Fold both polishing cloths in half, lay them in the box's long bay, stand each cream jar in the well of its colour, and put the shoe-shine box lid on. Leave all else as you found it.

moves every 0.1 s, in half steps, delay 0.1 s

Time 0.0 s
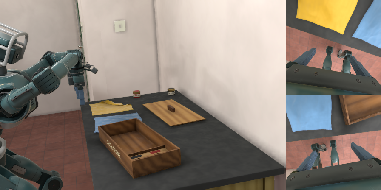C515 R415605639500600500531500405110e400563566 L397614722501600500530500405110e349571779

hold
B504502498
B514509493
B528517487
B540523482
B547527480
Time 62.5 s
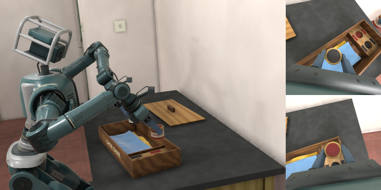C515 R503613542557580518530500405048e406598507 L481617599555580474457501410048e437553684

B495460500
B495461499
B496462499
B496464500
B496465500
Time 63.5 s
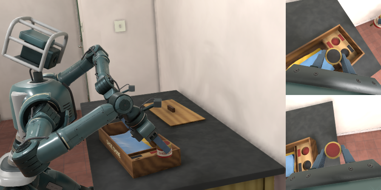C515 R506613503557580518530501405048e409598468 L484617560555580474457501410048e440553645

B497476500
B497479500
L499498503 B498481500
B498483500
B498486500
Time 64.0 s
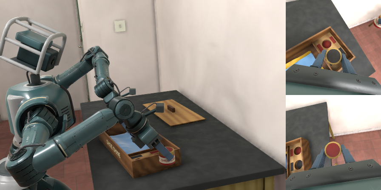C515 R507613490557580518530500405048e410598455 L485617547555580474457501410048e441553633

B499489500
B499492500
B499495500
hold
hold
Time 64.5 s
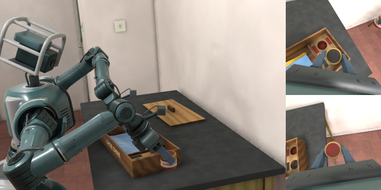C515 R508613485557580518530501405048e411598450 L485617542555580474457501410048e442553627

hold
hold
L500516500
L501534502
L501546502
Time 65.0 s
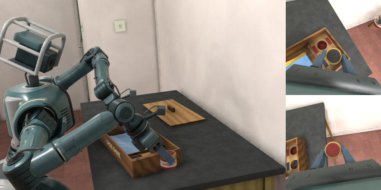C515 R507613485557580518530500405048e411598450 L485618542555580474457501410048e442554627

L500548500
L498542501
L498532501
L501518502
hold
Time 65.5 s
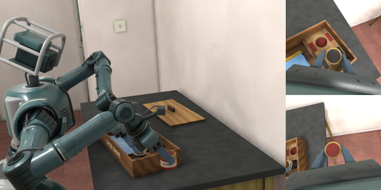C515 R507613485557580518530500405048e411598450 L485629542555580474457501410048e444558625

L500498500
hold
hold
hold
L499500498
L496504495e497496493
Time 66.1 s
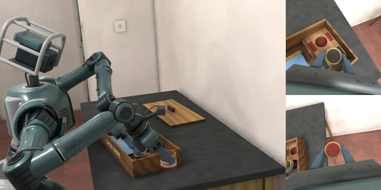C515 R507613485557580518530500405048e411598450 L486630542555580474457501410048e444559625

L495506493e496496489
L498508494
L499510498
L500510500
L498510501
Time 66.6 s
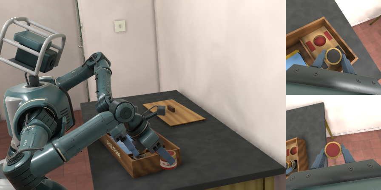C515 R507613485557580518530500405048e411598450 L485632541555580474457501410048e444559623

L500510500
L500512500
L500512500
L498512501e507514502
L498510501e510520505
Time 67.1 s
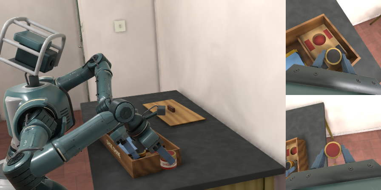C515 R507613485557580518530500405048e411598450 L485636541555580474457501410048e445561623

L500510500e511522506
L499510498
L500510500
L498508501
hold
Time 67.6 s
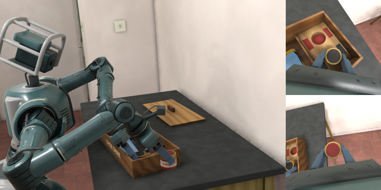C515 R507613485557580518530500405048e411598450 L485638541555580474457500410048e447565624

L500500500500500500500
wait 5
L500500500500500500510
L498500501502500499509
hold
hold
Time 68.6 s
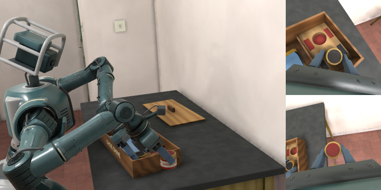C515 R508613485557580518530500405048e411598450 L485638541555579475457501410058e447565624

L497500497
L497480497
L497452497
L500422506501500502500
L506404517499498503503e486458531
R499500520 L514420546500494504500e487462550
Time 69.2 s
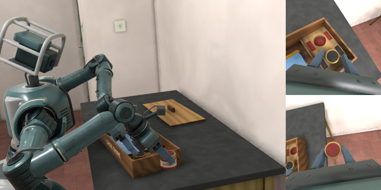C515 R507613485557580518530500405048e411598450 L485628541555580475457501410057e446561626

R496502546 L520454580500490506503e493476571
R497504576 L527484603499488509500e497492587
R497504598 L530498611499486509503e498500589
R497504608 L528506611499486509500e495504586
R498504610 L528506611499486509503e489506583
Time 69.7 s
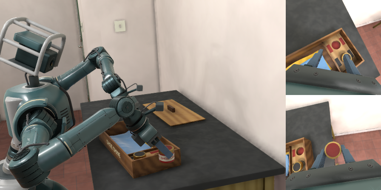C515 R507614499557580518529500404048e416595451 L491617562552583479465498406066e443555645

R495506609 L527506610501486508500
R495506609 L529506609501484508503
R495504609 L530506611501484508500
R496504611 L528506611501484508504e475512570
R496508607 L527506610500486506500e473510562
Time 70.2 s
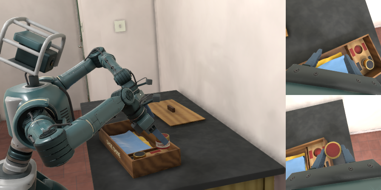C515 R506616529557580518529500404048e433584457 L499618592548586485479496402072e440559667

R494516601e572458558 L529504609500486506503e473512558
R497534574 L530504611500484506500e473516553
R499552543 L530506611502484506503e476516548
R499558515 L529506609502484506500e478518543
R500550504 L529504609500486506503e480516536
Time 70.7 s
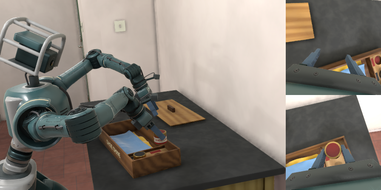C515 R505625551557580518529500404048e450578470 L507620625544589493494495400082e431563685

R498532501 L528504611500486506500
L529504609502484506503
R499500498 L529504609502484506500
L529504609502484506503
L530504611501484504500e495512510
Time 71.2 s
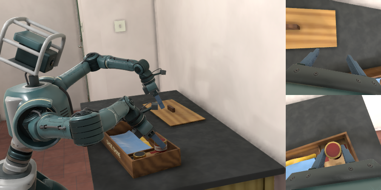C515 R505630551557580518529500404048e451579470 L514621652540592499507496400088e428568691

L530504611503484503503e500510504
L530504611503484503500e506514500
L529504609503484503503e515516494
L530504606503486503500e521518488
L528504601503486503500e529520480
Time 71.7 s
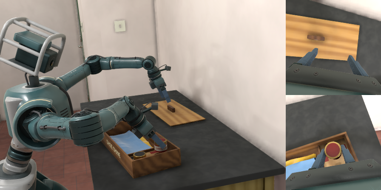C515 R505630551557580518529500404048e451579470 L523623685535593507523498403097e430573691

L524502583503488503500
L517500560503490501500
L511500534
L503500514
hold
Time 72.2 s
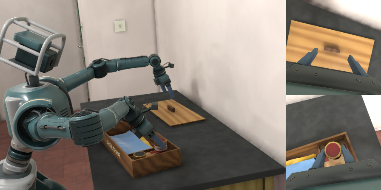C515 R505630551557580518529500404048e451579470 L527623702532594511531500405097e435576687

hold
hold
R498504501
R496508500
R494510500
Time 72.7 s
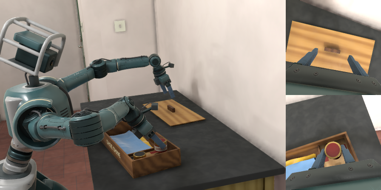C515 R504631551557580518529500404048e451580470 L527623702533594511531501405097e435576687

R494508500
R496510500
R497512499
R499512498
R500510500
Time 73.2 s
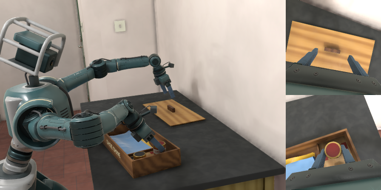C515 R503634551557580518529500404048e451581470 L527623702533594511531501405097e435576687

R500510500
R498510501
R500510500
R500512500
R500512500
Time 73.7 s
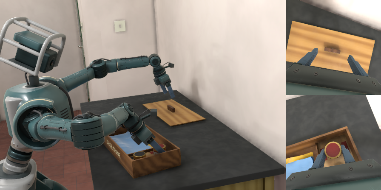C515 R503637551557580518529500404048e451582470 L527623702533594511531501405097e435576687

R500510500
R500510500
R500512500
R498510501
R500500500500500500500
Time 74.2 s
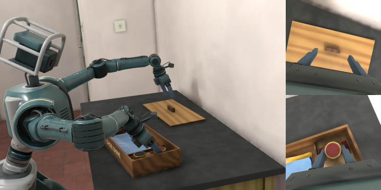C515 R503639551558579518529500404048e452583470 L527623702533594511531500405097e435576687

hold
hold
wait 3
R500500500500500500513 L500502500
L504518500
L506538500500500500497
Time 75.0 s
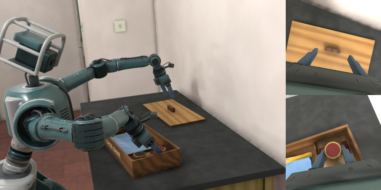C515 R503639551558580518529500404050e452583470 L527623702533594511531501405097e435576687

L511552500
L511558500500498500500
L509558501
R500496500 L506552500
R500472500 L503542501
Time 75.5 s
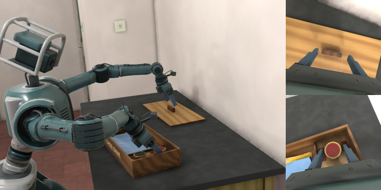C515 R503639551558580518529500404061e452583470 L529637702532594511532501405094e437583686

R500444500 L502532499500500500460
R500418496 L500518500500500500460
R500404483 L500506500500500500460
R498410456501502502500 L500500500499500498460
R498428428501506502500 L501498497500500500460
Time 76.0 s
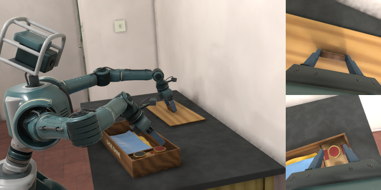C515 R503620549558580518529500404061e446578466 L530644703532594512532501405075e438587686

R499446408500508500500 L501498497500500500490
R499456402498508501500 L501498497500500500490
R497462403498506501500 L501498497500500500490
R497468409500506500500
R498476428500506500500
